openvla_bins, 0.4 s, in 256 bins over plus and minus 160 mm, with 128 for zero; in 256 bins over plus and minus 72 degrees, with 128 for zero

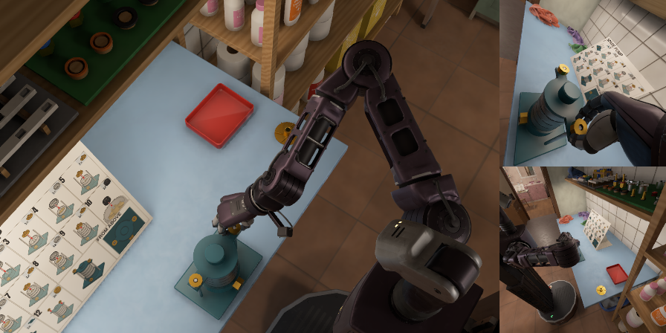R -32 129 1183, 0 40 92, -99 14 -6, 21, tips 14 23 104, 20 56 106, 5 56 105, -8 34 53, -18 33 48. Base. Camera 1305, 1 -41 -91

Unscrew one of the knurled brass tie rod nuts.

128 128 128 128 108 82 17 127 128 128 128 128 128 128 127 128 128 128 127 128 129 126 128 128 128
